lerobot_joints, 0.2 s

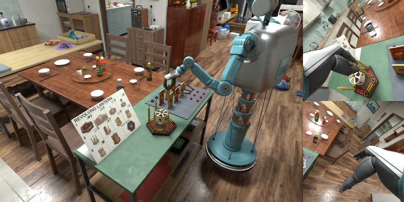R joints 121 21 -60 83 77 -115 57, 460 -109 691, 0 0 -100, 100 0 0, 96, tips 15 -12 123, 21 106 124, 4 106 125. L joints -9 31 52 116 21 -91 21, 281 624 268, 3 3 -100, -57 -82 -4, 4, tips 16 -40 125, 21 -62 127, 4 -56 125. Torso joints 404. Base. Camera -550 1433 927, 65 -51 -55, -62 -79 0
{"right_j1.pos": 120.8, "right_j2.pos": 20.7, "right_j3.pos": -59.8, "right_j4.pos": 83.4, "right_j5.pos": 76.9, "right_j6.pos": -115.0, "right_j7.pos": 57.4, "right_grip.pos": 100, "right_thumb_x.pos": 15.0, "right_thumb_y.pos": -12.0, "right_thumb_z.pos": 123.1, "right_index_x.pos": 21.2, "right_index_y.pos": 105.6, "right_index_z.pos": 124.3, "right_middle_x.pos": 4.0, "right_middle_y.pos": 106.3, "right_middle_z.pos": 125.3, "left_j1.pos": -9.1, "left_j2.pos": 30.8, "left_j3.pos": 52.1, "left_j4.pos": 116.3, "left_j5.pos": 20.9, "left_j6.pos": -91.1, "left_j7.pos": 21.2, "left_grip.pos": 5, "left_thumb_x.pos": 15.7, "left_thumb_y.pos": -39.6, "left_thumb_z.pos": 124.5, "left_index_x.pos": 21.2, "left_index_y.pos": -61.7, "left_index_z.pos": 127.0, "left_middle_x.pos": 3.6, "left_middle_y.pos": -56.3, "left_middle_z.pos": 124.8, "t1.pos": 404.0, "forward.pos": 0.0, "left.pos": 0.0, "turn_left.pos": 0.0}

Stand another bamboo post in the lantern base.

{"right_j1.pos": 120.8, "right_j2.pos": 20.7, "right_j3.pos": -59.8, "right_j4.pos": 83.4, "right_j5.pos": 76.9, "right_j6.pos": -115.0, "right_j7.pos": 57.4, "right_grip.pos": 100, "right_thumb_x.pos": 15.0, "right_thumb_y.pos": -12.0, "right_thumb_z.pos": 123.1, "right_index_x.pos": 21.2, "right_index_y.pos": 105.6, "right_index_z.pos": 124.3, "right_middle_x.pos": 4.0, "right_middle_y.pos": 106.3, "right_middle_z.pos": 125.3, "left_j1.pos": -12.1, "left_j2.pos": 26.4, "left_j3.pos": 53.1, "left_j4.pos": 111.3, "left_j5.pos": 20.0, "left_j6.pos": -81.5, "left_j7.pos": 17.7, "left_grip.pos": 0, "left_thumb_x.pos": 15.0, "left_thumb_y.pos": -48.8, "left_thumb_z.pos": 121.5, "left_index_x.pos": 20.7, "left_index_y.pos": -56.5, "left_index_z.pos": 125.7, "left_middle_x.pos": 4.4, "left_middle_y.pos": -51.9, "left_middle_z.pos": 123.1, "t1.pos": 404.0, "forward.pos": -0.1, "left.pos": 0.2, "turn_left.pos": 0.0}
